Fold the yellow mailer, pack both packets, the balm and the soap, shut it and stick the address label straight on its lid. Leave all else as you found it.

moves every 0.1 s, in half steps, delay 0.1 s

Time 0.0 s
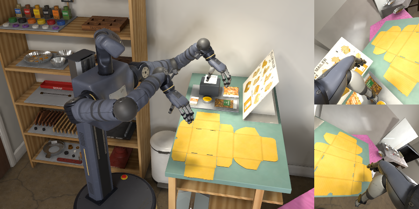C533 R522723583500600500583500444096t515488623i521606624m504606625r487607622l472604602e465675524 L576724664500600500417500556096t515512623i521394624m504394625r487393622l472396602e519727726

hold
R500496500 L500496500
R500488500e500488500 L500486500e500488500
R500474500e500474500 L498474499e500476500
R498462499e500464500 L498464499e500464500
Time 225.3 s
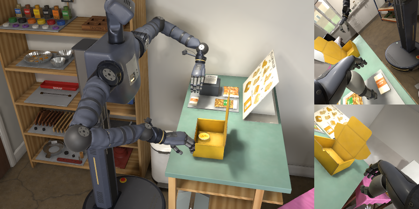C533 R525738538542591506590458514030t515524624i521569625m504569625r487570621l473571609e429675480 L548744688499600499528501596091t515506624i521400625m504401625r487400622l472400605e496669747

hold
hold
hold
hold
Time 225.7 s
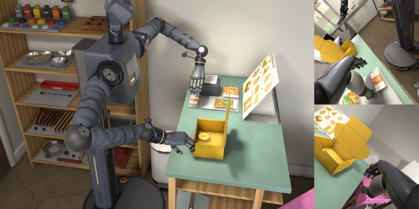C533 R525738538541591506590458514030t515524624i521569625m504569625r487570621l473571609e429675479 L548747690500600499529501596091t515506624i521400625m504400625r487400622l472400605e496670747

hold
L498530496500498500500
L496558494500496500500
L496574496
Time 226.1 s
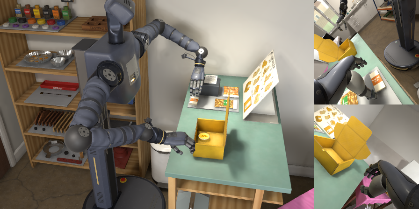C533 R525738537542591506590458514030t515524624i521569625m504569625r487570621l473571609e429675479 L548752689499600499528501596091t515506624i521400625m504400625r487400622l472400605e495672747

L500574498
L500566498500500500500
L500550500
L500526500
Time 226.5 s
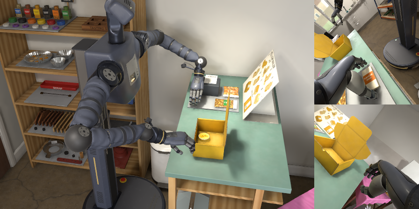C533 R525738538541591506590458514030t515524624i521569625m504569625r487570621l473571609e429675480 L547765689499600499527501596091t515506624i521400625m504400625r487400622l472400605e493688745

hold
L500500500
hold
Lt500495500i500505500m500504500r500503500l500503502
Lt500487500i500512500m500512500r500511500l501510504
Li500512500
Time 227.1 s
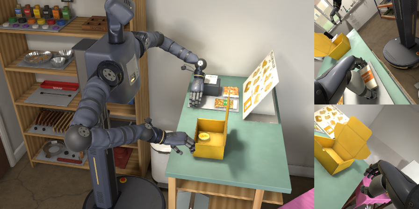C533 R525738538542591506590458514030t515524624i521569625m504569625r487570621l473571609e429675480 L548768688499600499527501596086t515503624i521403626m504402625r487401622l472402606e493691744

Lt500489500i500510500m500512500r500511500l500508503
Lt500495500i499501500m500499500r500505500l500503501
Lt501489501i499503501m500499500r500501500
Lt500484501i499505501m500500499
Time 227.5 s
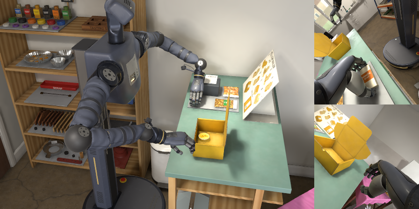C533 R525738538542591506590458514030t515524624i521569625m504569625r487570621l473571609e429675480 L548768688499600499527501596072t515497624i521410625m504410625r487411622l473411609e493691744

Li500507500m500502500
Lt500485500i500509500m500504500l500501500
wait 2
L500490500
L500472500
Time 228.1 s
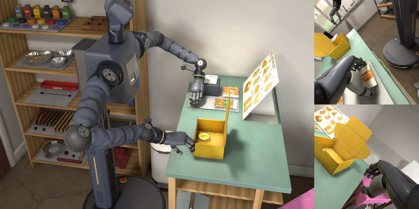C533 R525738538542591506590458514030t515524624i521569625m504569625r487570621l473571609e429675480 L548768689499600499527501596071t515496625i521410626m504410625r487410622l473412609e493691744

L500442500
L500416500
L500404498
L500406492
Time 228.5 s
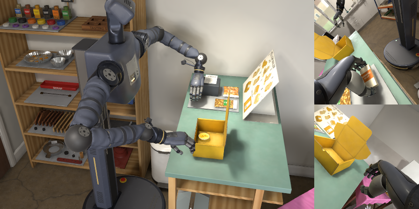C533 R525738538541591506590458514030t515524624i521569625m504569625r487570621l473571609e429675480 L548757689500600499527501596070t515495625i521410626m504410625r487410622l473412609e494681747

L507420468
L517440443498498502500
L524470423498496502500t499485499
L530496407500494500500
